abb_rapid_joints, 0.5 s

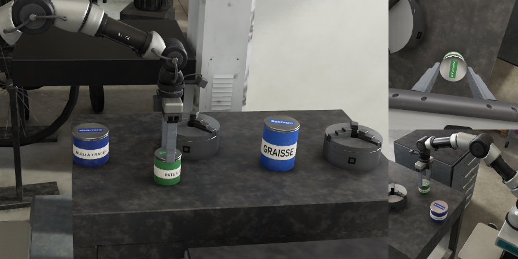R joints -1 52 -1 63 1 66 0, 658 4 90, 0 0 -100, 0 -100 0, 71. Torso joints 245. Camera 417 -1531 900, 18 88 -43, 98 -17 6
MoveAbsJ [-0.7,51.5,-0.8,62.6,0.7,65.9,0.0], vmax, fine, tool0;
g_MoveTo 71.3;
Set_torso [245.4];

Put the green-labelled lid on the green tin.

MoveAbsJ [-0.8,51.5,-0.8,62.9,0.7,65.5,0.0], vmax, fine, tool0;
g_MoveTo 81.6;
